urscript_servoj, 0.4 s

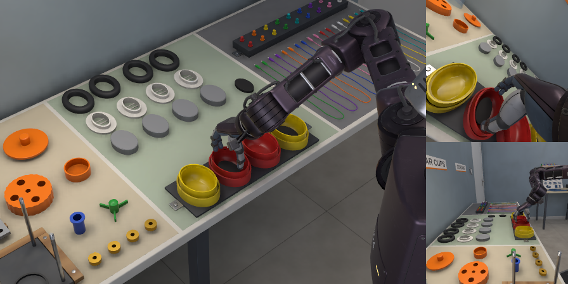R joints 76 90 -99 129 36 -74 100, 376 -394 60, 0 0 -100, 68 -73 0, 62, tips 12 2 104, 20 76 105, 5 77 106, -9 35 52, -18 34 47. Torso joints 629. Base. Camera 311 667 1061, 7 -74 -67, -100 -9 -1
servoj([1.3181, 1.5660, -1.7341, 2.2432, 0.6206, -1.2992, 1.7472])
rq_move(58)
set_thumb([0.012, 0.002, 0.104])
set_index([0.020, 0.076, 0.105])
set_middle([0.005, 0.077, 0.106])
set_ring([-0.009, 0.035, 0.052])
set_little([-0.018, 0.034, 0.047])
set_torso([0.629])
set_base([0.000, 0.000, 0.0000])

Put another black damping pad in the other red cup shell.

servoj([1.3305, 1.5740, -1.7162, 2.2531, 0.6440, -1.3153, 1.7277])
rq_move(57)
set_thumb([0.013, 0.001, 0.104])
set_middle([0.005, 0.077, 0.105])
set_ring([-0.009, 0.034, 0.055])
set_little([-0.018, 0.033, 0.050])
